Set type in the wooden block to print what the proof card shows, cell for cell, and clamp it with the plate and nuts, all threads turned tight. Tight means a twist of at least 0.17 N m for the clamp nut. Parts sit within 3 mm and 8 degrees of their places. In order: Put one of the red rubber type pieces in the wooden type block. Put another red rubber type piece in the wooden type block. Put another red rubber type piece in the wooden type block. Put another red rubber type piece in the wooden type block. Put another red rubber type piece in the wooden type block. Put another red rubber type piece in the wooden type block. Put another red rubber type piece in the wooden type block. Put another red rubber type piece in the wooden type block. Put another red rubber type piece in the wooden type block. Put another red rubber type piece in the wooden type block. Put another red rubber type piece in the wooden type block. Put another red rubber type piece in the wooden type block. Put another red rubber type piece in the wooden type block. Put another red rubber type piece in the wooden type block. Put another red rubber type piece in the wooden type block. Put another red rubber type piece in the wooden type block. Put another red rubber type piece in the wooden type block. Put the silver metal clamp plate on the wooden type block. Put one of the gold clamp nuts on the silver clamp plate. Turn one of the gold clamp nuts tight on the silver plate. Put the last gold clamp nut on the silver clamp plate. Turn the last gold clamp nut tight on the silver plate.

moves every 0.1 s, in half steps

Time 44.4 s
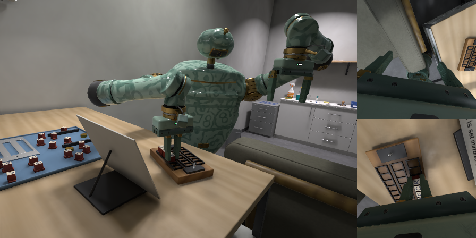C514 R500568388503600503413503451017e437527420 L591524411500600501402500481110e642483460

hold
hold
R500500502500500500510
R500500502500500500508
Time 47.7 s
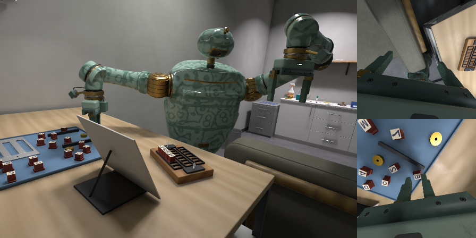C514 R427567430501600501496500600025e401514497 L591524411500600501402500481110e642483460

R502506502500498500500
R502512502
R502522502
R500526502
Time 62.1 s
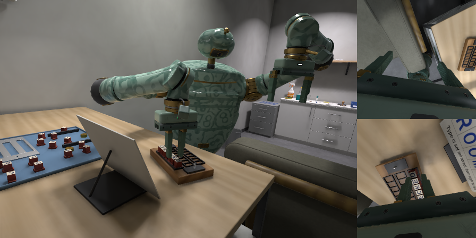C514 R499562382502600496407501462025e440525418 L591524411500600501402500481110e642483460

R398484545500562498500
R387494549500570498500
R382500552502572500500
R382500552502572502500
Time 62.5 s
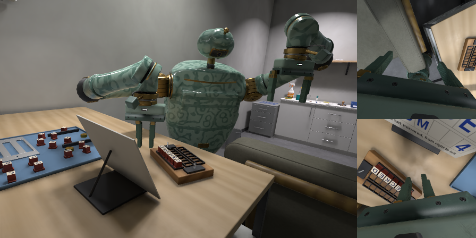C514 R476561392501600495401502511025e422526433 L591524411500600501402500481110e642483460

R380500552502574500500
R380498554500574500500
R380498554500572500500
R380500554502574500500
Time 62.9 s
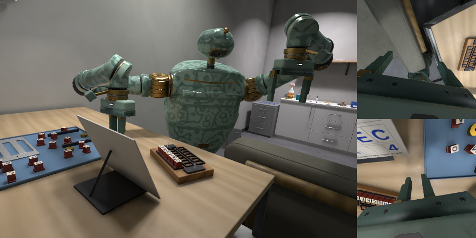C514 R452561403499600495420502560025e407524455 L591524411500600501402500481110e642483460

R381500550504578501500
R381502548506580499500
R388512545507574497500
R399522539505562497500
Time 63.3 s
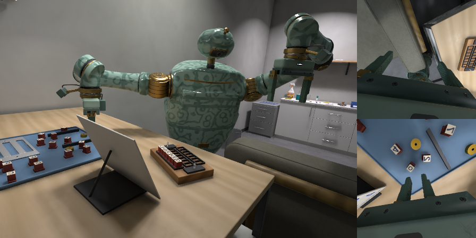C514 R428563413500600500463500593025e401517477 L591524411500600501402500481110e642483460

R425524529502540498500
R450522518502520500500
R476512508
R491504503500502500500
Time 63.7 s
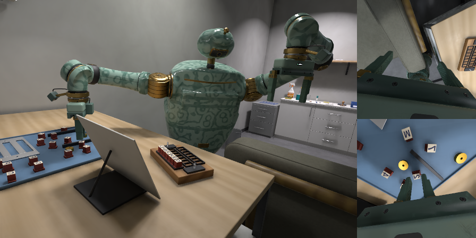C514 R419567417501600501477499597025e400515485 L591524411500600501402500481110e642483460

hold
hold
R502506500
R502514502500498500500
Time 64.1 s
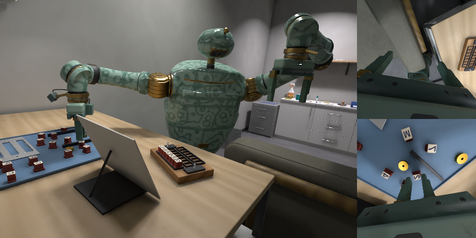C514 R419568417501600501477500597025e400515485 L591524411500600501402500481110e642483460

R500522502
R500526502
R500520500
R500510500
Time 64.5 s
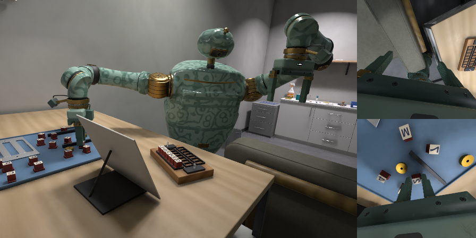C514 R419572417501600501476500597025e400515486 L591524411500600501402500481110e642483460

hold
hold
R500498502500498502488
hold
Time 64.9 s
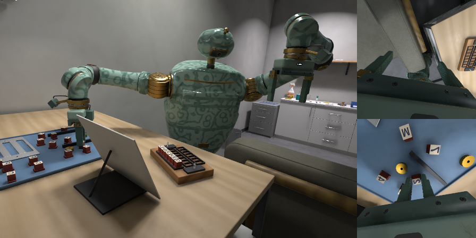C514 R419573417501600501476500597017e400515485 L591524411500600501402500481110e642483460

R500498502500500500500
hold
hold
hold
R502478500
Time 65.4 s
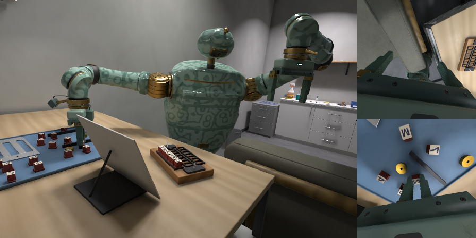C514 R419572417501600501476500597017e400515486 L591524411500600501402500481110e642483460

R506456499500496500500e498506498
R533438497500480500500e501502482
R566436494500458500500e501502466
R600452494502436498500e506512438
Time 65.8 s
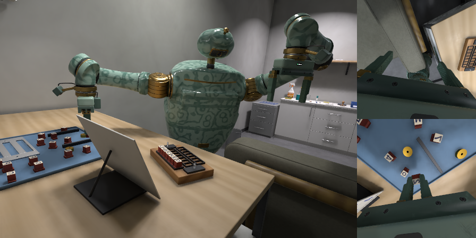C514 R428560416500600500456500590017e400516482 L591524411500600501402500481110e642483460

R623468489505420497500
R633486491507412497500
R635496491507408497500
R633498493508408499500
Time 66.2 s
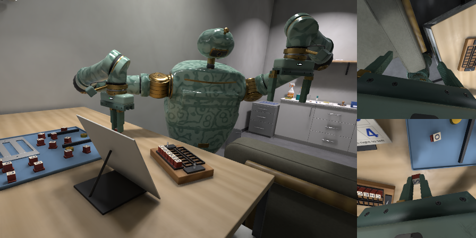C514 R455557413499600505411497546017e404523461 L591524411500600501402500481110e642483460

R633498491508408499500e565526369
R633498491508408501500e579496375
R631498490506410503500e585474388
R625504489504418503500e593472401
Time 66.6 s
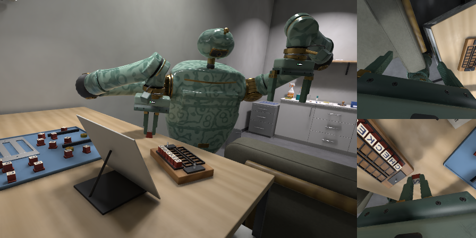C514 R483557411492599508402494481017e420523434 L591524411500600501402500481110e642483460

R615512490502430502500
R588516492502452500500
R559516495500474498500
R529512498500490498500
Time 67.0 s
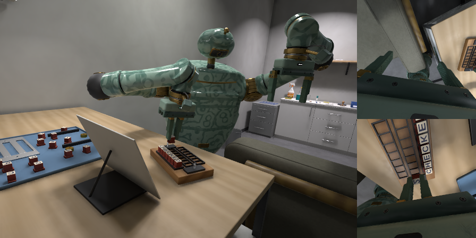C514 R499561409489599507413493452017e437521421 L591524411500600501402500481110e642483460

hold
R500500500
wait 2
R498502502
R496506501
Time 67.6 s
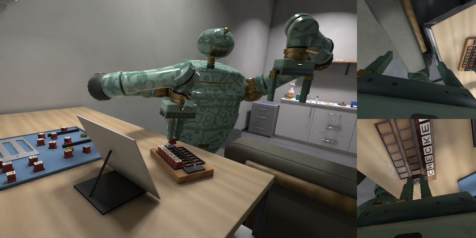C514 R500561409489599507413494452017e437522420 L591524411500600501402500481110e642483460

R496518501
R498526502
R500522502
R502512502
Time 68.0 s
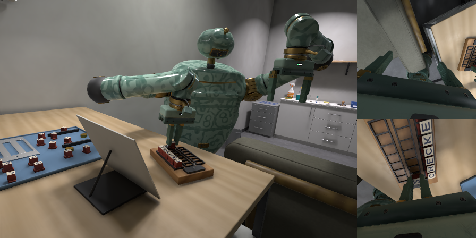C514 R499565409489599507413494452017e437525421 L591524411500600501402500481110e642483460

R502506502
R504504501498498498500
R502508500494498487500
R498510502490500476500
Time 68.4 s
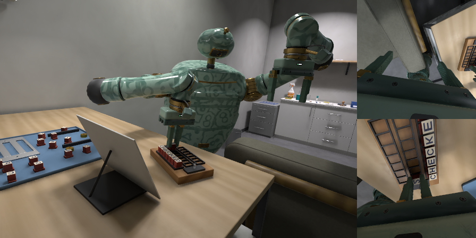C514 R499567409492600505413496451017e435526422 L591524411500600501402500481110e642483460

R498512502491502480500
hold
hold
hold
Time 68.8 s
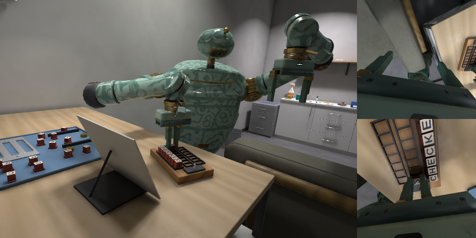C514 R499568409500600501412501452017e431530425 L591524411500600501402500481110e642483460

R500500500500500500510
R500500500500500500508
hold
hold
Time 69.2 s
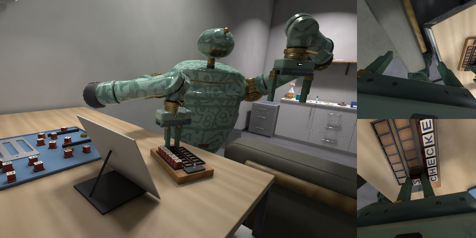C514 R499568409500600501412501452025e431530425 L591524411500600501402500481110e642483460

R500494502
R498478502
R489462502500506500500
R452464507500532500500
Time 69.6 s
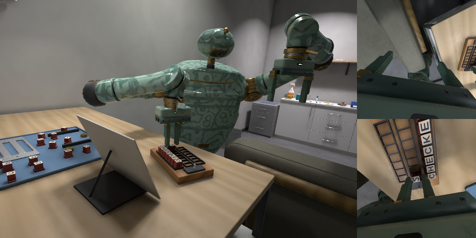C514 R498564409501600501412501453025e431527425 L591524411500600501402500481110e642483460

R413476513500558500500
R384488518500574500500
R371496520500582500500
R367500519502586502500
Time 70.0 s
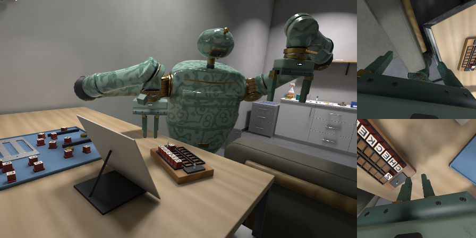C514 R477561413502600500400502501025e414526443 L591524411500600501402500481110e642483460

R367500521502588502500
R369500520502588502500
R369500520502586502500
R367500521500586502500
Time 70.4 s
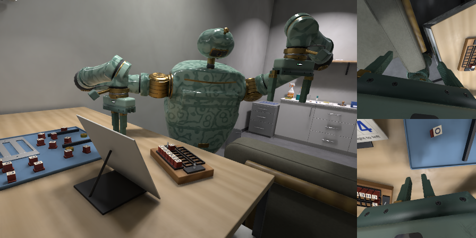C514 R449561417501600501420501560025e402520469 L591524411500600501402500481110e642483460

R367500521500586502500e488472603
R367500521502586502500e494484590
R371502520502584502500
R376510519502574502500
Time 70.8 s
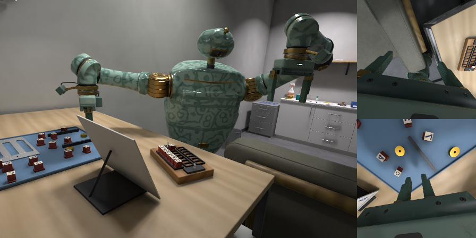C514 R422562422502600501471500596025e400515489 L591524411500600501402500481110e642483460

R388520517500562502500
R413526514500542502500
R444524509502524502500
R473514504
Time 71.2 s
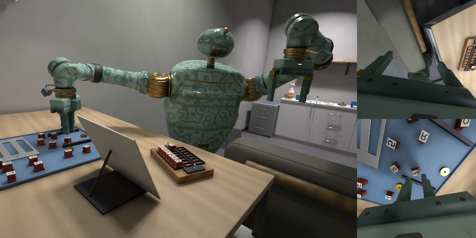C514 R403566425502600501504499600025e401514496 L591524411500600501402500481110e642483460

R492504501500502502500
hold
hold
R502508500500498500500
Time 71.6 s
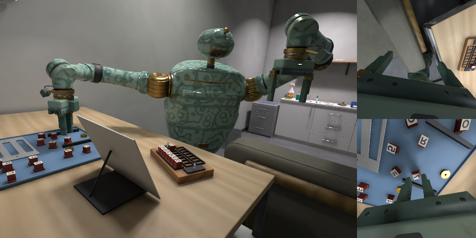C514 R402567425501600500505500600025e401514496 L591524411500600501402500481110e642483460

R502516500500496500500
R500524500e498514498
R500526500
R500518500
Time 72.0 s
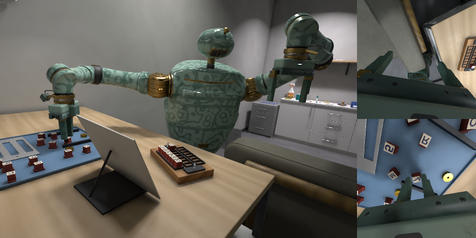C514 R402571425501600501504499600025e401516496 L591524411500600501402500481110e642483460

R500508500
R500502500
hold
hold
